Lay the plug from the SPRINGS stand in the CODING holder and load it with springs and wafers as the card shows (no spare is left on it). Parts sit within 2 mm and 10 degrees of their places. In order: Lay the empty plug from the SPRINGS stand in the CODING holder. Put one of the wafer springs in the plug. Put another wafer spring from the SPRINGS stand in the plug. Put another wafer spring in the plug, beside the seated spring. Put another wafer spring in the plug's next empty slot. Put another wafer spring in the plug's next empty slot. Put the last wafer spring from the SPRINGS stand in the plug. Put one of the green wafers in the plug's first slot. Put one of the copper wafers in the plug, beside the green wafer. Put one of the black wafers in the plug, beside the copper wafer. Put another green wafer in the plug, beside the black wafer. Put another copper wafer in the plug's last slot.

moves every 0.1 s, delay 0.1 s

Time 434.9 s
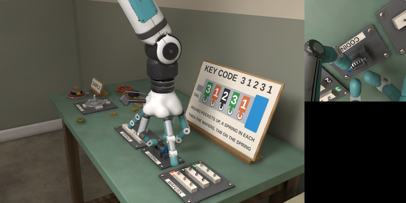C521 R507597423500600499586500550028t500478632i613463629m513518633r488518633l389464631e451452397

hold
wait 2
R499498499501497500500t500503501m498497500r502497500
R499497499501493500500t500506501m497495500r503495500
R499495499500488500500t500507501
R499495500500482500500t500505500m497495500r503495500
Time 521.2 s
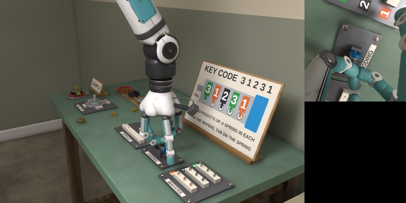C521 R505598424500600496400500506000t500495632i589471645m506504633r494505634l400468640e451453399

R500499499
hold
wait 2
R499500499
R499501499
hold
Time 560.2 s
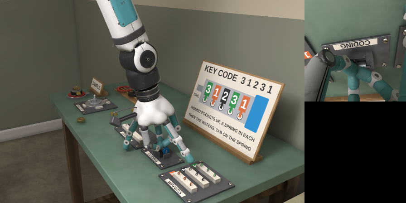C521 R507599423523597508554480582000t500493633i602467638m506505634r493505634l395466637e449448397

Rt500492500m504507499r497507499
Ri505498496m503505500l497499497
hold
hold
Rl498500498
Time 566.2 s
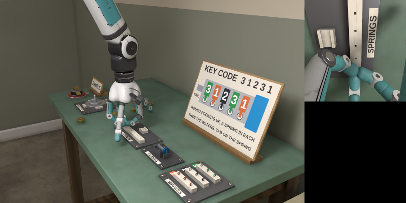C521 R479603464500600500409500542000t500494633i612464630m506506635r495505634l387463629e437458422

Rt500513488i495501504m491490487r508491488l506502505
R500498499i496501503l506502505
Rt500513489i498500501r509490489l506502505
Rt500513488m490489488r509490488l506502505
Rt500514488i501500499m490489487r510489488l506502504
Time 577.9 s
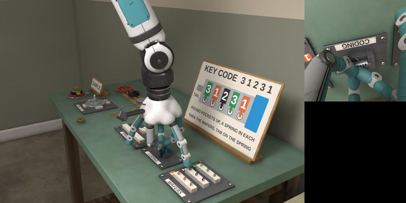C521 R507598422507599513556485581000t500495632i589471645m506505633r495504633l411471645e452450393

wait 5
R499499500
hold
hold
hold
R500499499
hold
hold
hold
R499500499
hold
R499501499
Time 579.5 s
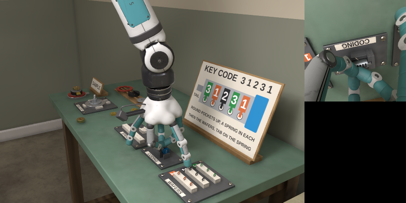C521 R507598422507599513556485581000t500495632i589471645m506505633r495504633l411471645e452450393

hold
R500500499
R500500499
hold
R499500500
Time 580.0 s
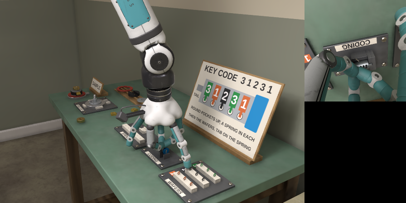C521 R507599422507599513556485581000t500495632i589471645m506505633r495504633l411471645e452450393

hold
hold
R500499499
hold
hold
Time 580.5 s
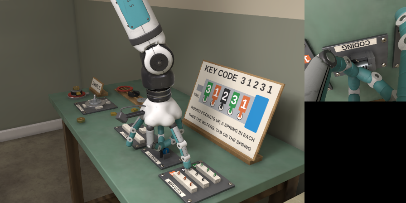C521 R507599422507599513556485581000t500495632i589471645m506505633r495504633l411471645e452451393

hold
R499499500
hold
hold
hold
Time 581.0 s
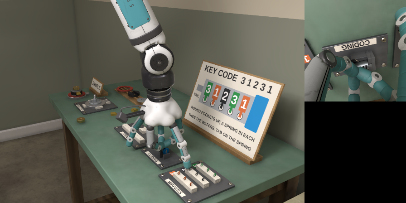C521 R507599422507599513556485581000t500495632i589471645m506505633r495504633l411471645e452451393

hold
hold
hold
hold
R499500499
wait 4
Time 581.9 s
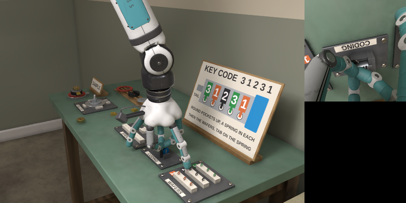C521 R507599422507599513556485581000t500495632i589471645m506505633r495504633l411471645e452451393

R500499498
hold
hold
hold
hold
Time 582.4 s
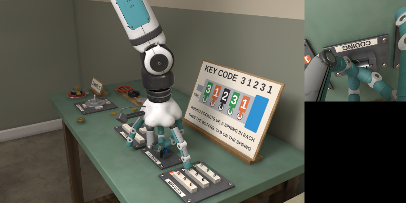C521 R507599421507599513556485581000t500495632i589471645m506505633r495504633l411471645e452451393

hold
R499499500
hold
hold
hold
Rt500509492i511496494m492492491r507493492l490496495
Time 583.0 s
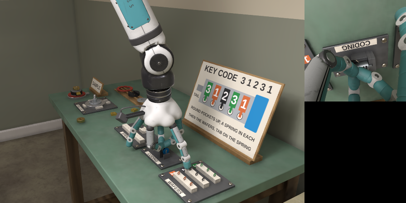C521 R507599422507599513556485581000t500495632i589471645m506505633r495504633l411471645e452451393

Rt500499501i513496492m498500500r501500500l487495492
Rt500496500i513496492m500503499r500503499l484495490
Rt500495500i512496491m501504499r499504499l489497494
Rt500496499i509497493l489497494
R501499498t500496500i507498495m501503499r499504500l489496493
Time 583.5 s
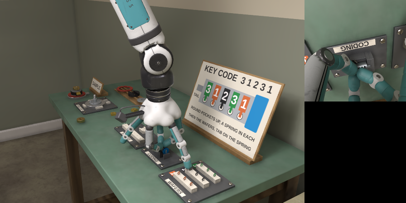C521 R506599422507599513556485581004t500491632i605466635m507508633r493507633l406470643e452451393

Rt500494500i505498496m502505499r498505500l483494488
Rt500493500i503499497m503505499r497506500l482494487
Ri502499498m502504500l480493485
Rl478492482
Ri503499497l477492481
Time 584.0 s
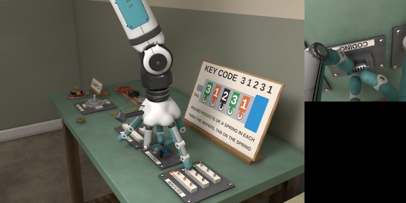C521 R506599422507599513556486581017t500483632i610464632m510513632r490514632l405469643e452451393

R502497496l476492479
R502496496l474491477
R503496496l473491474
R502496497l486495486
R500496499l502501502
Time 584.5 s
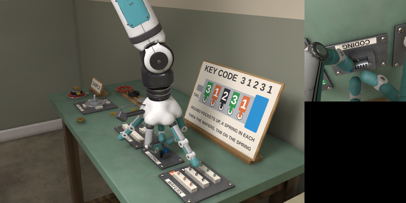C521 R507598421507599513557485581019t500482632i611464631m510514632r490514632l381461622e452450393

Rl505502506
Rl506502507
R499499500
hold
hold
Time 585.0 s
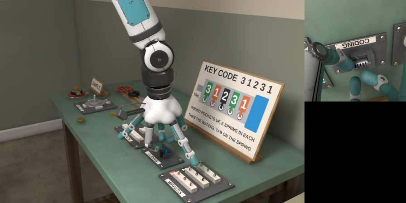C521 R507597422507599513556485581019t500482632i611464631m510514632r490514632l387463629e452449393

hold
hold
R500499499501502500500t500498500m502502500r499502500
R500499500500504500500t500497500m503503500r498503500
R501498500500508500500m502503500
R502498501500512499500
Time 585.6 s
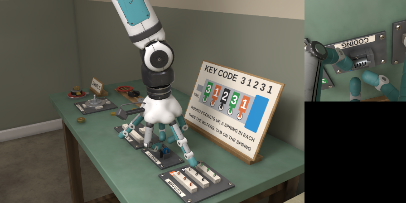C521 R507597422507599513560485579023t500480632i611464631m512515632r488516632l388464630e451449393

R502499501500515499500
R502500502500516499500
R502501502500517499500
R502502502500518499500
R502503501500517499500
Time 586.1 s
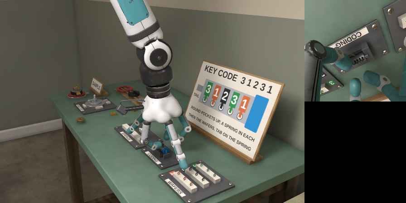C521 R509597423512599510580484558025t500480632i611464631m512517632r488517633l388464630e451449394

R501502500500516499500
R500501500500514499500
R500501500500511499500
R500501500500507499500
hold
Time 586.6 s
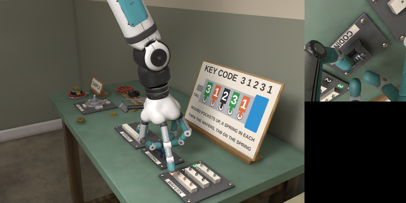C521 R509599423516599506592483536025t500480632i611464631m512517632r488517633l388464630e451451396

R500500499500501500500
hold
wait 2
R499500499
R498501498
R498502498
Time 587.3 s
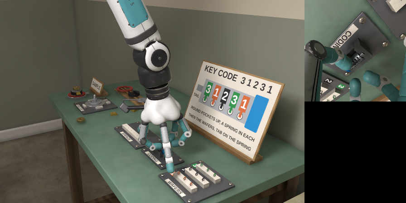C521 R510599423516599506592483534025t500480632i611464631m512517632r488517633l388464630e451451397

R499502499
hold
hold
R499500499
Rt500500501
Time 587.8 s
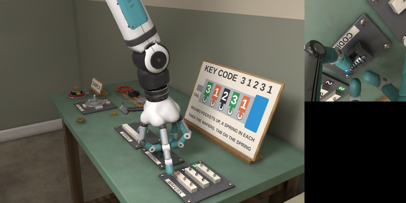C521 R509600423516599506592483534025t500479632i611464631m512517632r488517633l388464630e451452397

hold
hold
R500500500
hold
hold
hold
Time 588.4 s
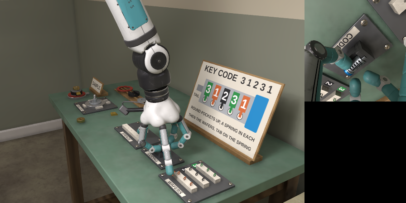C521 R509601423516599506592483535026t500479633i611464631m512517632r488517633l388464630e451452397

Rt500500499
hold
hold
hold
hold
hold
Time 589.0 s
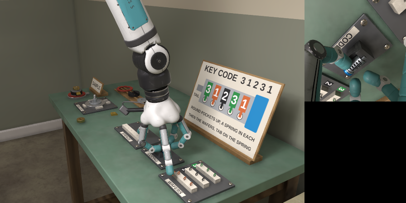C521 R509601423516599506592483535026t500479632i611464631m512517632r488517633l388464630e451452397

hold
hold
Rt500501500
R499499499
R499499498
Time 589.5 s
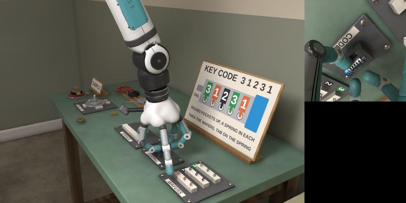C521 R509601423516599506592483535026t500479633i611464631m512517632r488517633l388464630e451452397

R498499498
R498499497
hold
R499499498
R499499498
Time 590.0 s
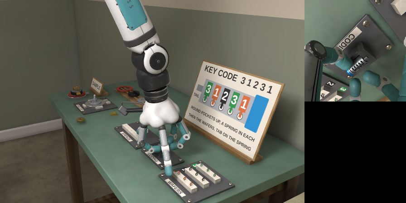C521 R509601422516599506592483534025t500480632i611464631m512517632r488517633l388464630e451452397

R498499498
hold
R499499499
hold
R500498499
R500496499
R500495500
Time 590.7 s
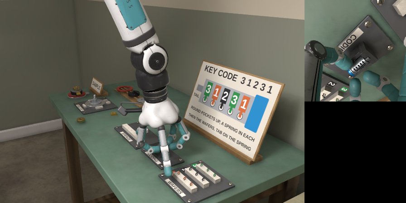C521 R508601422516599506592483534025t500480632i611464631m512517632r488517633l388464630e451451396

R500495501
R500495501
R501495501
hold
hold
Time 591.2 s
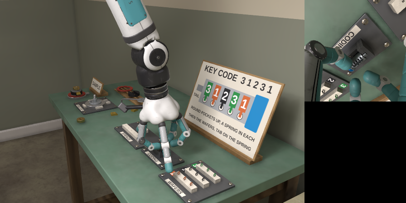C521 R509598422516599506592483534025t500480632i611464631m512517632r488517633l388464630e450450396

hold
R499497500
R499495501
R498495507
R496496515
R494497528
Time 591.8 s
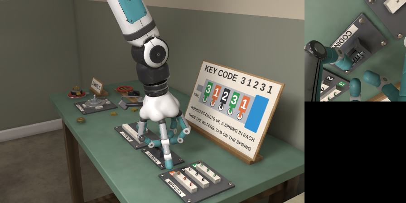C521 R509597424516599506592483535025t500480632i611464631m512517632r488517633l388464630e449449397

R491498539
R490499544
R490500544
R492502534
R494504523
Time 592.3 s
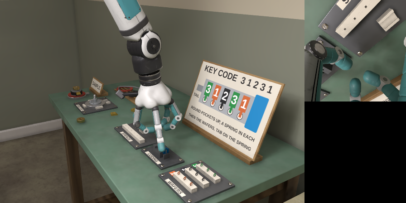C521 R504597444516599505592483534025t500480632i611464631m512517632r488517633l388464630e445452408

R497505511
R499505503
R500505499
R500503499
hold
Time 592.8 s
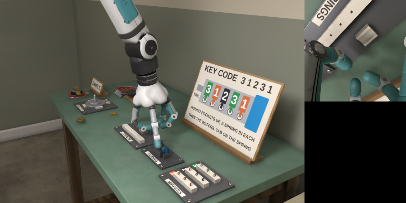C521 R503600451516599505592483534025t500480632i611464631m512517632r488517633l388464630e444456411

hold
hold
R500499498
R500500498
R501501499
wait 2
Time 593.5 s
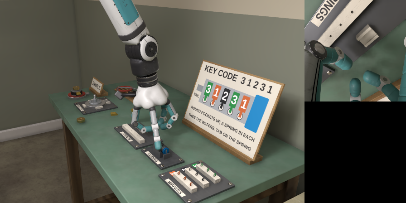C521 R503600451516599506592483535025t500480632i611464631m512517632r488517633l388464630e445456412

hold
hold
R500500499
hold
hold
hold
